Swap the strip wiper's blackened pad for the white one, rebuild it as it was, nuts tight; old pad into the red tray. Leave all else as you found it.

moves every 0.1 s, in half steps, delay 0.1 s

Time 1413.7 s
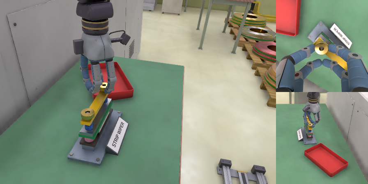C533 R479576373500600500553500415027t519478647i518521646m482508642r482492642e536457322

R497500510500574500500i500501500m500503500r500498500
R498500514498600500500t500497500i500503500m500504500r500496500
R500500518498612500500t499494500i500507500m500511502r500488502
R502500518498616500500t499493499m500514503r500486503
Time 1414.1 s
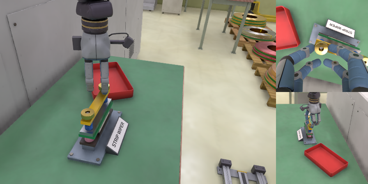C533 R479576376500600500499500400031t519476647i518523646m482512643r482489643e535458324

R506500515500616500500t500496500i500504500m500513503r500487503
R510500515500616500500t500500499m500509502r500491502
R514500513498616500500t500501500m500505501
R515500510498616500500t500501500m500503501r500497501
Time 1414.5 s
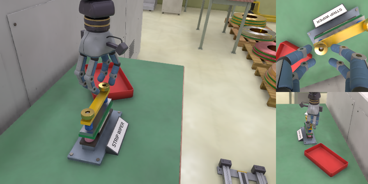C533 R480576379500600500427500431041t519471646i518528646m482526646r482475646e536458325

R515502506498616498500
R517500504500616498500
R518500500500616500500r500499500
R518500496500616500500
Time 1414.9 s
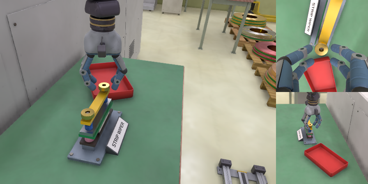C533 R484576380500600500400500506040t518472646i518528646m482528647r482473647e538457325

R515502492498616500500
R513500490498616500500
R513498488500616500500
R508500485500616500500
